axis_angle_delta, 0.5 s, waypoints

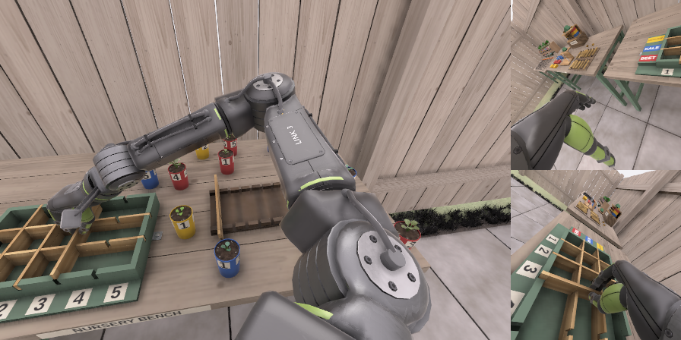R 556 -144 880, 20 10 -97, 88 42 22, 3, tips 16 43 123, 21 58 126, 5 64 126, -10 40 66, -22 39 60. L 452 329 1037, 1 -1 -100, -100 -9 0, 96, tips 15 12 123, 21 -106 124, 4 -106 125, -13 -107 122, -28 -104 102. Base. Head -59 38. Camera 67 -73 1286, 41 -68 -61, -85 -52 0

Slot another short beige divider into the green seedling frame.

right position: 0.1 0.2 -0.3; rotation: -0.83 0.53 0.16 0.1; gripper: 0.0; thumb: 0.4 1.0 -0.4; index: -0.1 -0.9 -0.3; middle: 0.0 -0.1 0.0; ring: 0.0 0.0 0.0; little: 0.1 0.0 0.0
left position: 0.0 0.0 0.0
base: 0.0 0.0 0.0
